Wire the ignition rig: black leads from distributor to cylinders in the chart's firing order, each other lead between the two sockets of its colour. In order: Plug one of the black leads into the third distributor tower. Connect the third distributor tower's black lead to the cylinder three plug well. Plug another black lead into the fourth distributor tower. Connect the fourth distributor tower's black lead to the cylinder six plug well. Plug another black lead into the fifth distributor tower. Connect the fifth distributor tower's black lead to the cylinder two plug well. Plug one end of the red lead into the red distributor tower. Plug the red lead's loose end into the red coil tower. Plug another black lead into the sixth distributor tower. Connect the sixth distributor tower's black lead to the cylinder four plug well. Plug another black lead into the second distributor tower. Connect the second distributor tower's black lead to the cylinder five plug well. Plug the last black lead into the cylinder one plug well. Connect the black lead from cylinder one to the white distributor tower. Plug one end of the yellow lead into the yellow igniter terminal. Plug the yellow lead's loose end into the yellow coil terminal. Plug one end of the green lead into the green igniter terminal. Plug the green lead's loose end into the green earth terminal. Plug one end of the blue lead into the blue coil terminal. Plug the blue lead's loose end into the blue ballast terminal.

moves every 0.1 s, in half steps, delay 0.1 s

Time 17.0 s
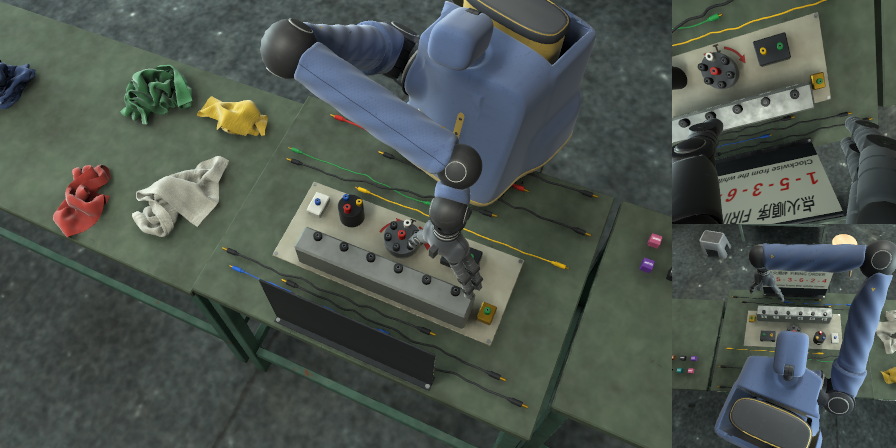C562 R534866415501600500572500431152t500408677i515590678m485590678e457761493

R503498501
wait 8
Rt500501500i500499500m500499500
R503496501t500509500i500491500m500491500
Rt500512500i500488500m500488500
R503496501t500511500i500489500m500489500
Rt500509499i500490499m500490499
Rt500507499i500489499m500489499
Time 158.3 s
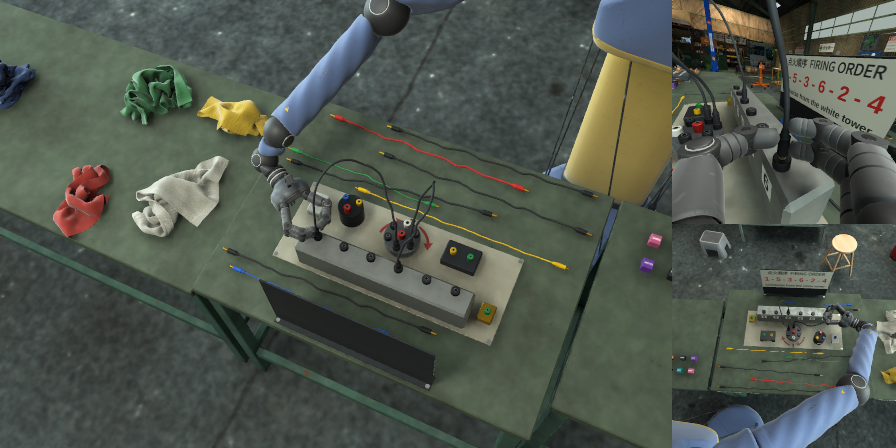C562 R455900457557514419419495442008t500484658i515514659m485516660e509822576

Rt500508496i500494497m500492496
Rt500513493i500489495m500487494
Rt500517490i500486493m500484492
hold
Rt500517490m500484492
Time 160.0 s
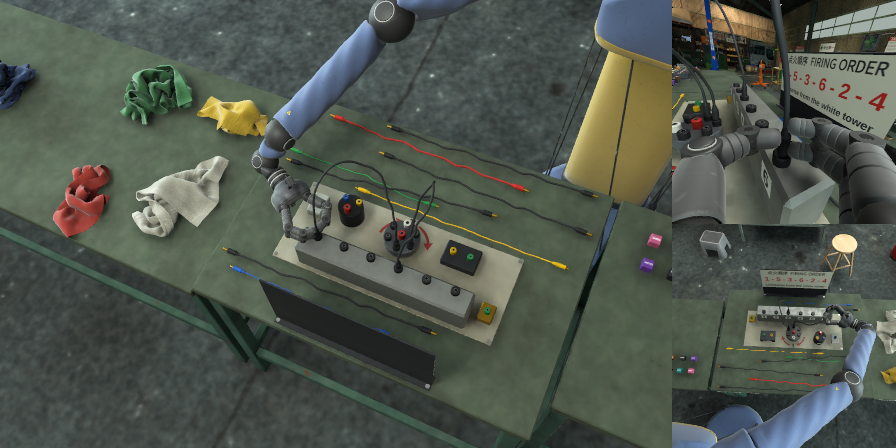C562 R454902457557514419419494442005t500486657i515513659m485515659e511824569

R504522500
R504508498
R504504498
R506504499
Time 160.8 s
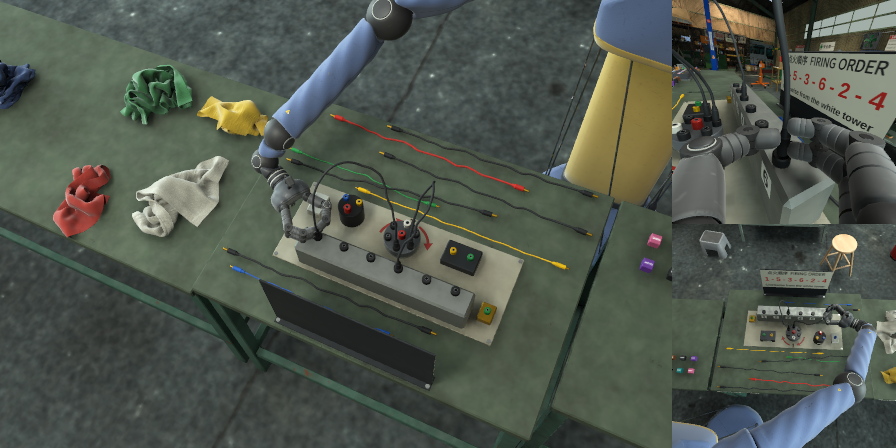C562 R454901457557514419419495442005t500485657i515512659m485514659e510823572

R506500499
R504496500
R504494500
R506492499
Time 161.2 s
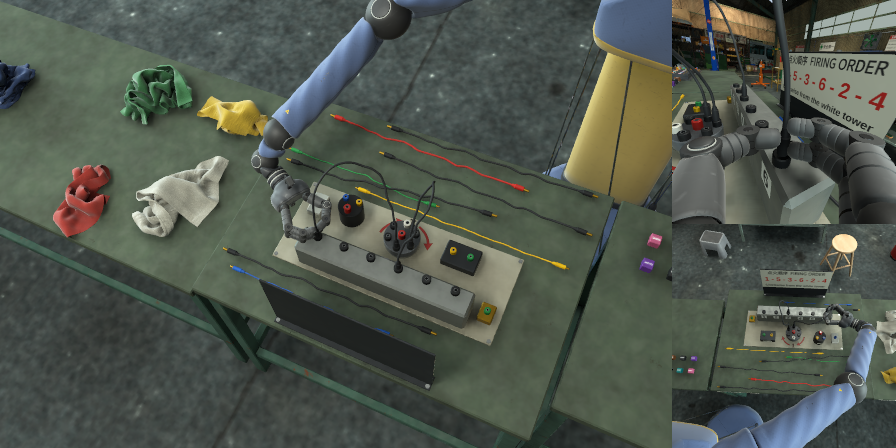C562 R454901457557514419419496442005t500485657i515512659m485514659e509823573

hold
hold
R504498500
R504504500
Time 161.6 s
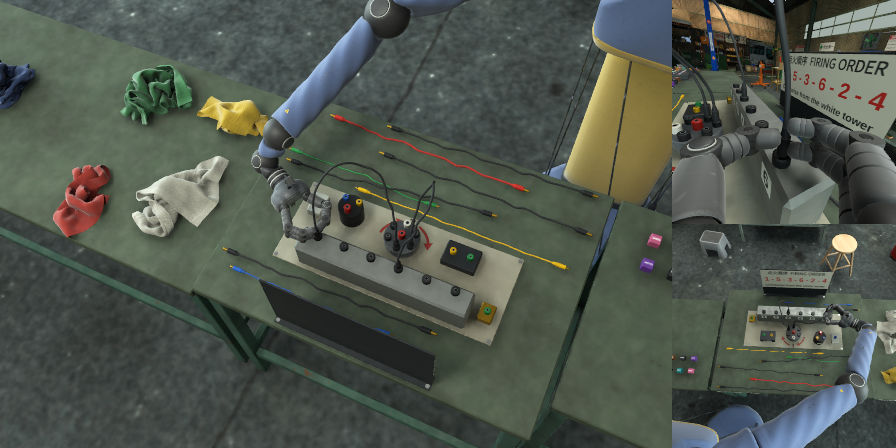C562 R454901457557514419419495442005t500485657i515512659m485514659e509823574

R506502499t500512493i500491495m500489495
R506498499t500502498i500500499m500498498
Rt500495501i500506501m500504500
R504498500t500494501i500507501m500504500
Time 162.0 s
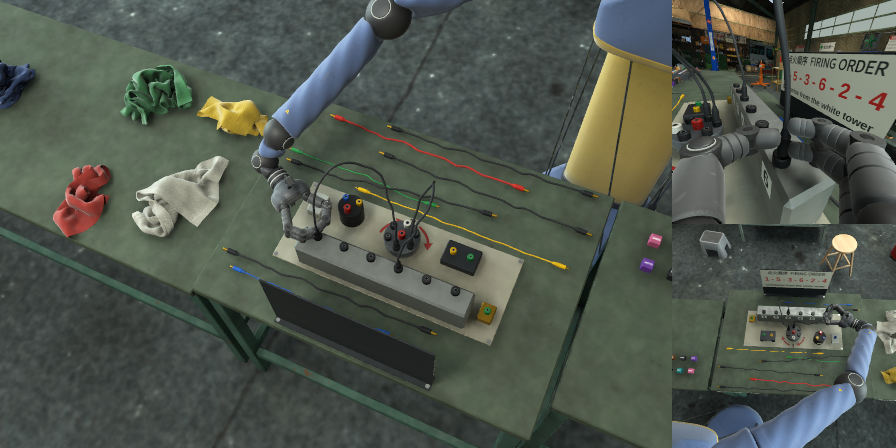C562 R454901457557514419419495442009t500484657i515514659m485516659e509823573

R501494506t500494502i500507501m500504501
R494488516t500496501i500503501
R487484525t500499500
R485484530t500501500i500499500
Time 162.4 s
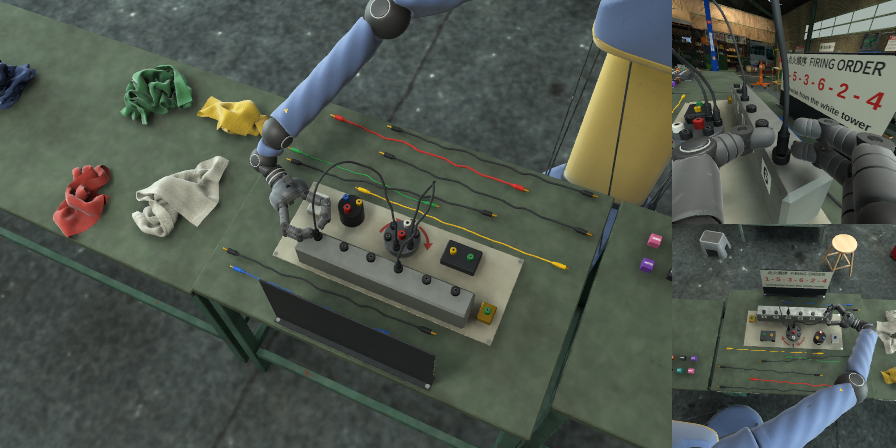C562 R452900460557514419419495442019t500478659i515520660m485519660e509822574

R493488520m500499500
hold
R506496499
hold
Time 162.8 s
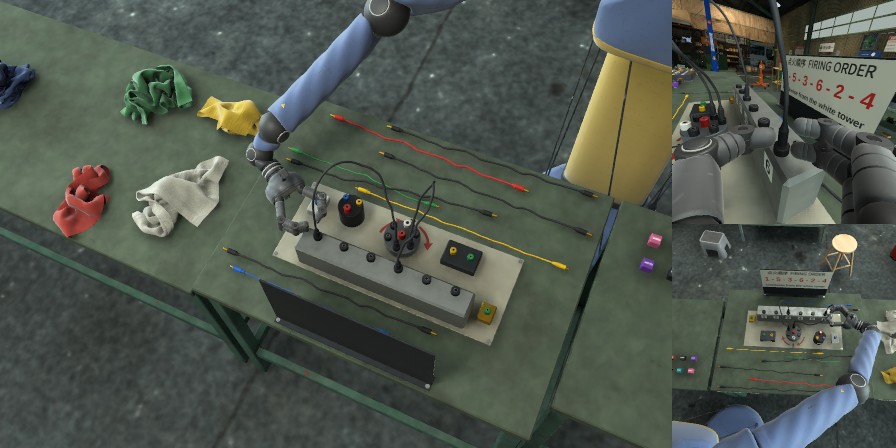C562 R451900462557514419419495442017t500479659i515519660m485519660e509821574

hold
hold
R506494504
hold
R507494501
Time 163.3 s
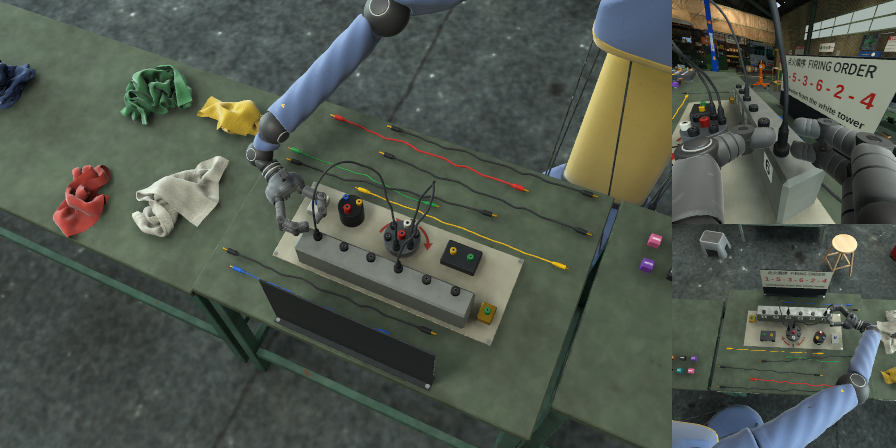C562 R451899462557514419419495442017t500480659i515519660m485519660e509821575

hold
hold
R505496502
R498492512
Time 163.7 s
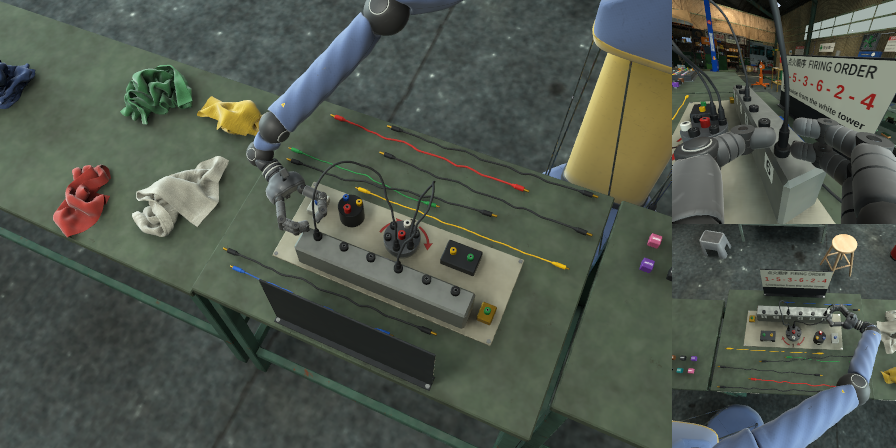C562 R451899462557514419419495442017t500480659i515519660m485519660e509821575

R486486528
R477480549499500507500
R477476568497498512500
R486476584495494524500
